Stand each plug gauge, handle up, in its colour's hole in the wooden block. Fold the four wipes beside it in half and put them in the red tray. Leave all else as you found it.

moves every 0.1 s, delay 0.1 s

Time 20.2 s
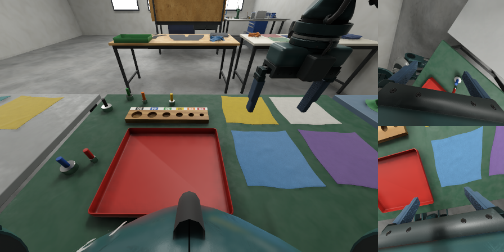C543 R550546314500600501600500500110e613504275 L367547282515590458463544582110e433493295 E500543

L481491475479497511500e497531518
L482487475478497512500e497533517
L483483477477497513500e497535516
L485478480476498513500e496538515
L487474484475499513500e496539513
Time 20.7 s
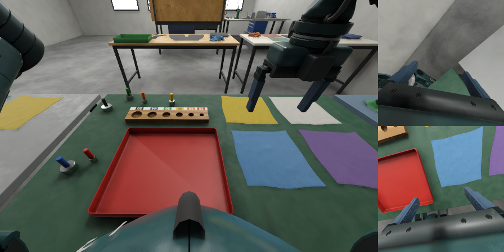C543 R550546314500600501600500500110e613504275 L357541268502567426446563556110e431511305 E500543

L490470488473499513500e496540510
L493466494472499513500e495544508
L496464500471500514500e494546506
L500462504470500513500e495545503
L505459508468498510500e492548498
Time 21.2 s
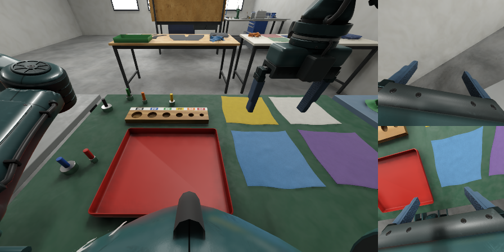C543 R550547314500600501600500500110e613504275 L352524263492521403429567520110e428534310 E500543

L511454511465494506500e487548494
L519449511463487500500e481547489
L531445511462476495500e474546483
L541446513466465492500e470540479
L546453516474458491500e468531477
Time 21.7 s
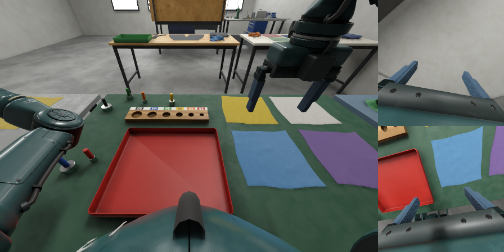C543 R550546314500600501600500500110e613504275 L363494269515448416432556453110e416564303 E500543

L548461521483454493500e468524476
L548470525489452497500e468518475
L548480530495451501500e469515473
L548488535500450506500e470512472
L546497540503451511500e471508472
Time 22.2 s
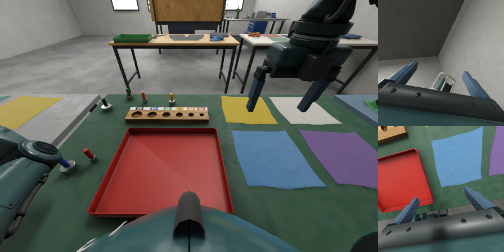C543 R550546314500600501600500500110e613504275 L387477282560429463495543410110e403572292 E500543

L544506545507453516500e472505471
L542515550510454522500e472502470
L540525557511456528500e473498470
L539539568509460534500e474494471
L534550575503468535500e478491476
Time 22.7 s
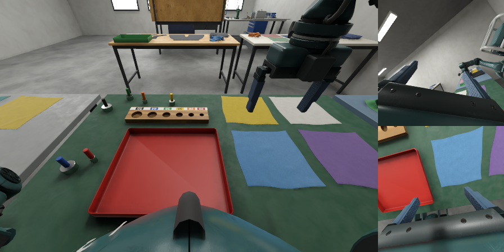C543 R550546314500600501600500500110e613504275 L411483309587457524548565441110e388575276 E500543

L527552573493479526500
L521545565483488512500
L520538559476492501500
L521534555473494494500
L522532551471494491500
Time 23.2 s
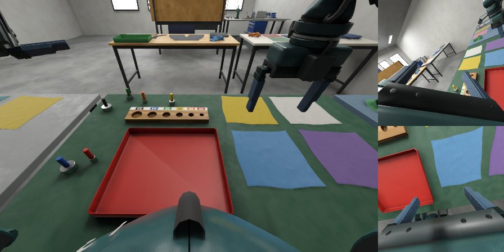C543 R550546314500600501600500500110e613504275 L427508347581500558541571443110e382570272 E500543

L524533548471493490500
L524534544473491491500e508490516
L523535541474490492500e507488515
L520536538475489493500e508488516
L518537536477488495500e508488515
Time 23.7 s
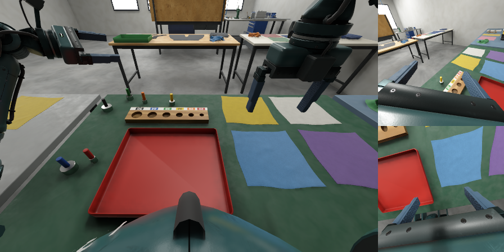C543 R550546314500600501600500500110e613504275 L440531376573523564560522423110e387564283 E500543

L515536532480487496500e508488514
L512535529482487497500e508487513
L508534527483486498500e508485513
L505533525485485499500e507484512
L501531523488485500500e507485511
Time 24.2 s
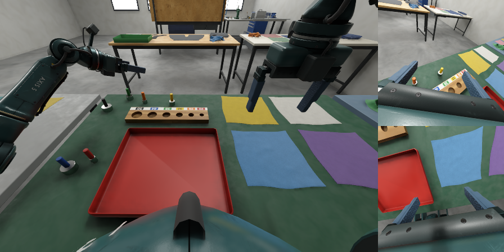C543 R550546314500600501600500500110e613504275 L446551391560542568576495435110e391558289 E500543

L496529520490485501500e507487510
L493526518492485502500e507488509
L490524518493486502500e507487508
L486521517495486502500e506487507
L484518515497486502500e505488506
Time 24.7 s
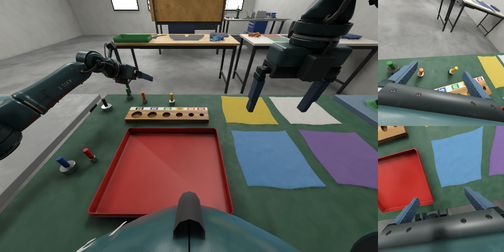C543 R550546314500600501600500500110e613504275 L444567402539557572591487461110e395551294 E500543

L482515513498487503500e505488506
L480511513498487503500e505487504
L480508512500488503500e505489505
L479506511501489503500e504488504
L478504510501489503500e504488503
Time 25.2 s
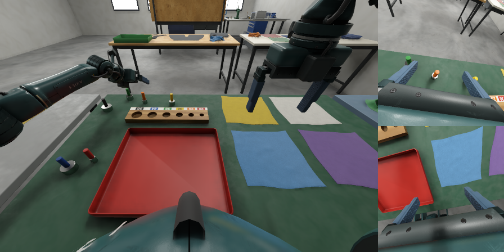C543 R550546314500600501600500500110e613504275 L433575411515561578599491488110e398543297 E500543

L479501509502490503500e504489504
L480500508502492503500e503492502
L480498507503492502500e503492502
L482497507503493502500e503490501
L482496506503494502500e503492503
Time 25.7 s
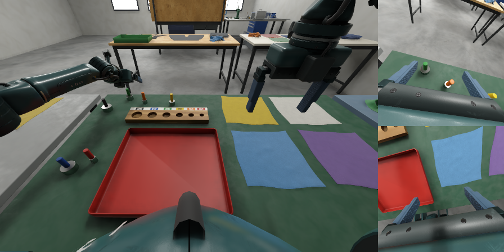C543 R550546314500600501600500500110e613504275 L422575415500558581600495503110e400539298 E500543

L484495505503494502500e502494501
L485495504502495502500e502495501
L488495504502496502500e503495502
L489496503502496502500e502496501
L491495502502497501500e500496499
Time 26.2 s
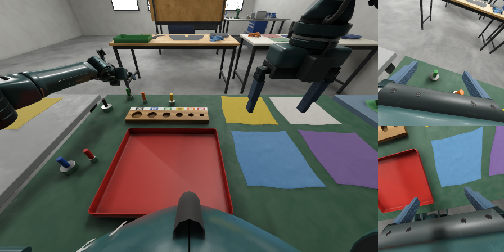C543 R550546314500600501600500500110e613504275 L413573418489554583599499514110e401535299 E500543

L493496502502498501500e501495500
L494498501e500498500
L497499501500499500500
L498500500500499500500
hold
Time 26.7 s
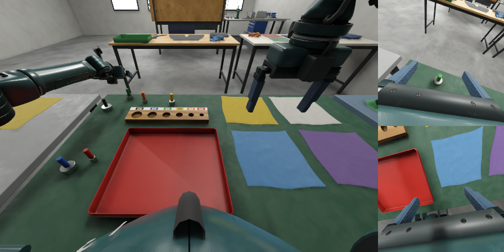C543 R550546314500600501600500500110e613504275 L410571419485552584598500517110e401534299 E500543

L500500500
hold
L500500500500500500493
L500502501
L500506503501500500480
L501511506
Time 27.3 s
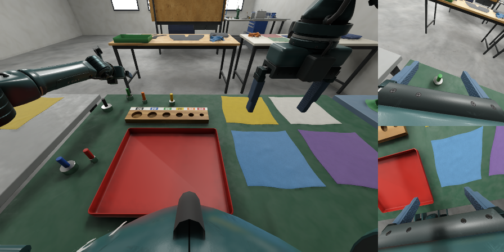C543 R550546314500600501600500500110e613504275 L410572419485551584598500518099e402535300 E500543

L502515508502501500482
L502517509503501501500
L501518509502501501481
L501518510502501500500
L501517510503501500488
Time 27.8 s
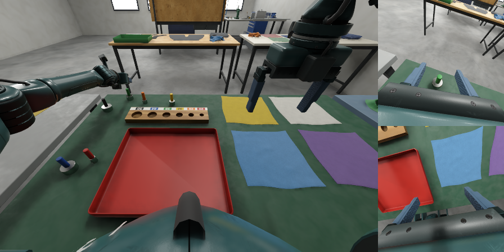C543 R550546314500600501600500500110e613504275 L410579423485548586599500516067e406540302 E500543

L502515508
L501511506501500500500
L500506503501500500500
L500503501
hold
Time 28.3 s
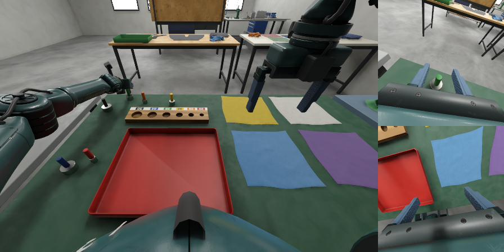C543 R550546314500600501600500500110e613504275 L411586427486546588599500515055e412546305 E500543

hold
L500500500500500500496
L500503500
L500506500500500500493
L501509500500500500493
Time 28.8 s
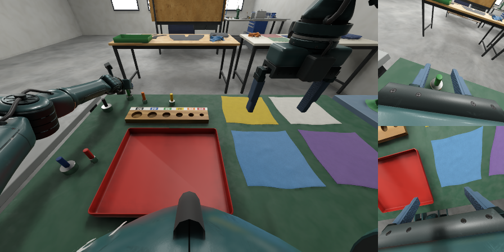C543 R550546314500600501600500500110e613504275 L411587427486546588599500516051e413546305 E500543

L501512500500500500493
L500513500500500500492
L500513500500500500494
L500510500
L500507500
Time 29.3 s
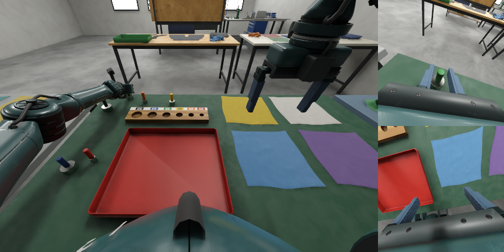C543 R550546314500600501600500500110e613504275 L411593427486545588599500515033e415550306 E500543

L500503500
L500501500
hold
L500500500500500500493
hold
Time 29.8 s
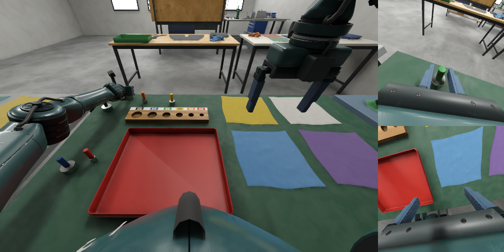C543 R550546314500600501600500500110e613504275 L411595427486546588599500516033e416551306 E500543

L500500500500500500493
L500500500500500500493
L500500500500500500493
L500500500500500500493
L500500500500500500494
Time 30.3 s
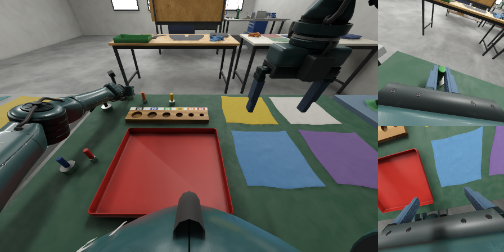C543 R550546314500600501600500500110e613504275 L411595427486546588599500516016e416552306 E500543

hold
L500500500500500500494
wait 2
L500493499
L500485498
L500474497
L501468495
L500466494e483477494
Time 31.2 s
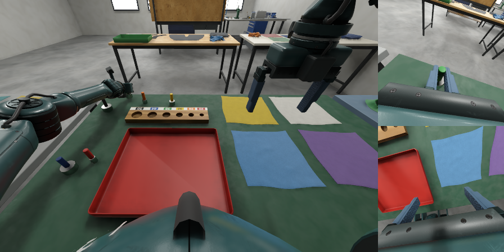C543 R550546314500600501600500500110e613504275 L411588426486546588599500516015e410545304 E500543

L501468493e484479493
L506474487500501500500e481480489
L511481479500503500500
L515488470500504500500
L519493464501504500500
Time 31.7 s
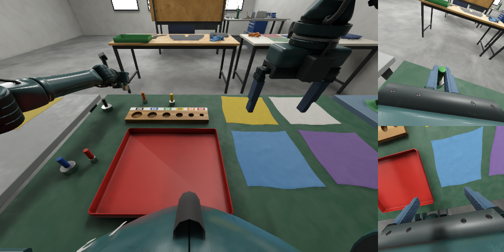C543 R550547314500600501600500500110e613504275 L413575419488546588599500514015e401537299 E500543

L522495462501505500500
L523498463500505500500
L525501464500504500500e485499486
L528504466500504500500e489501489
L530507468500504500500e492504492
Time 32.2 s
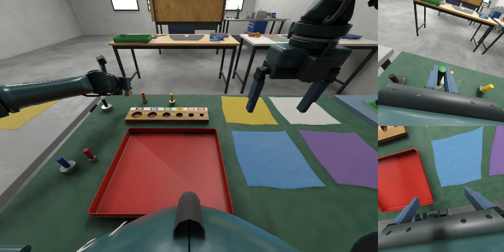C543 R550547314500600501600500500110e613504275 L425573399495545589600500506015e387535288 E500543

L531510469500504500500e495504495
L532510470500505500500e497504497
L530510471500504500500e500505500
L524508476500503499500
L518506483500503499500
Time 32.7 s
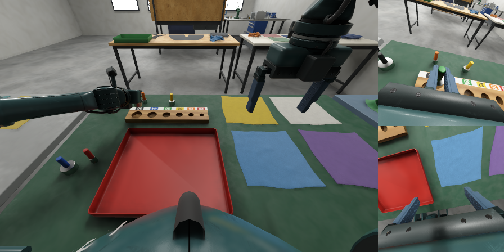C543 R550546314500600501600500500110e613504275 L444578381502545589600500497015e385537285 E500543

L509503492
L503500498
hold
hold
L507501501
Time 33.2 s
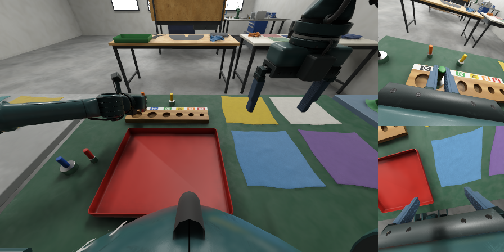C543 R550546314500600501600500500110e613504275 L447579377504545589600499495015e385538285 E500543

L514502502
L521504503
L526505504
L529506505e523502520
L530505505500500500500e523500519
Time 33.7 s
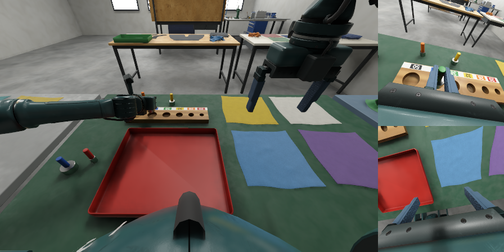C543 R550546314500600501600500500110e613504275 L459582379504545589600499496015e393540293 E500543

L529506505e523503517
L526509504e522505515
L521508503
L515507501
L507504500
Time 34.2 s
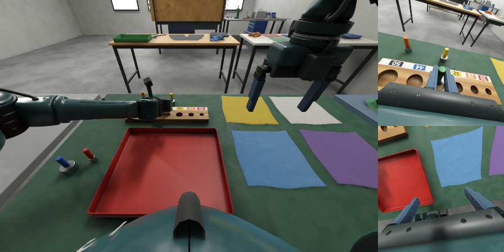C543 R550546314500600501600500500110e613504275 L471585382504545589600500496015e403541300 E500543

hold
L500499500
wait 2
L500501500
L499503500
L499504499
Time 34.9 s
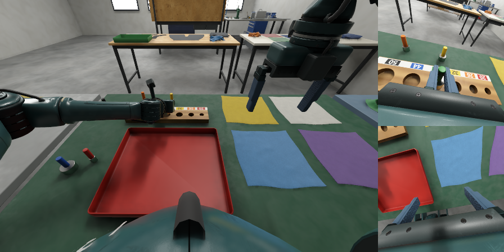C543 R550546314500600501600500500110e613504275 L472586382504545589600499496015e404542301 E500543

L499504499
hold
hold
hold
L500500500
L500501500
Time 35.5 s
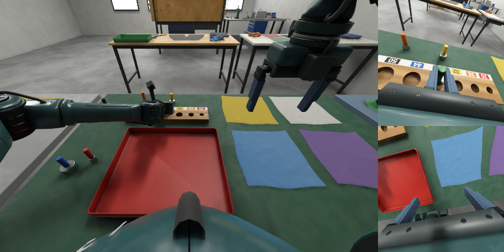C543 R550546314500600501600500500110e613504275 L472588382504545589600500496015e404543301 E500543

L500503500
L500504500
L500504500
L500504500
L500504500
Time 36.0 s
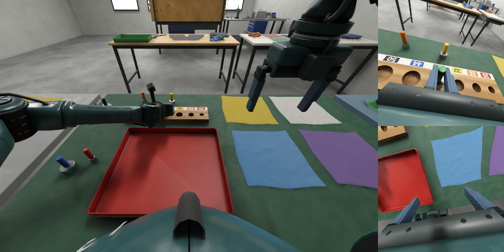C543 R550546314500600501600500500110e613504275 L472590382504545589600499496015e404545301 E500543

L500503500
L500503499
L500502499
hold
hold
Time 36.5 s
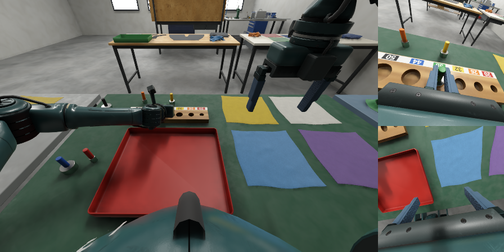C543 R550546314500600501600500500110e613504275 L472592382504545589600500496015e405546301 E500543

L500500500
L500501500
Le501495501
L501501500
L501500500
hold
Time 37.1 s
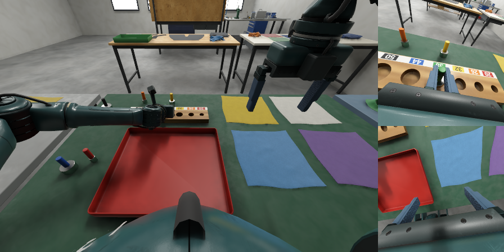C543 R550546314500600501600500500110e613504275 L472593382504545589600500496015e405545302 E500543

hold
L500500500500500500518
hold
hold
hold
hold
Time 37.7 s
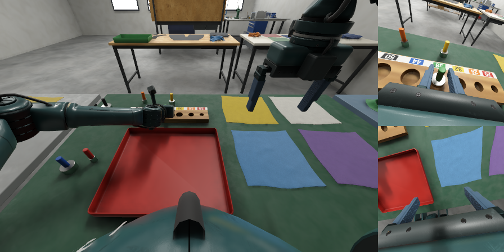C543 R550546314500600501600500500110e613504275 L472593382504545589600499496033e405545302 E500543

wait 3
L500495500
L500488500
L500481500
L500477501500500500503
Re500500501 L501478505498500500500e501483501
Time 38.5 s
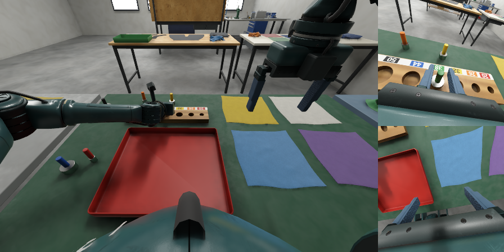C543 R550546314500600501600500500110e613504275 L472588382504545589600499496033e404543301 E500543

L503481511496501500505
L505488521492503501500
L507493528488504502505
L507496531487504501500
L507499531488503501500
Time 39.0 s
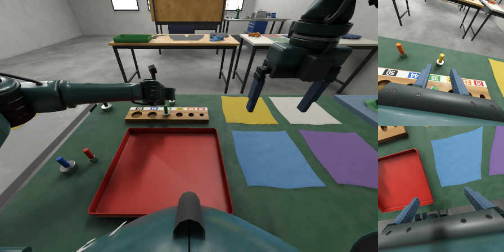C543 R550546314500600501600500500110e613504275 L475579392507558581600500491046e412534305 E500543

L505505529492503501500
L503510527495502500500
L500515526496501500500
L500516524497502501503
L500514519498502501500
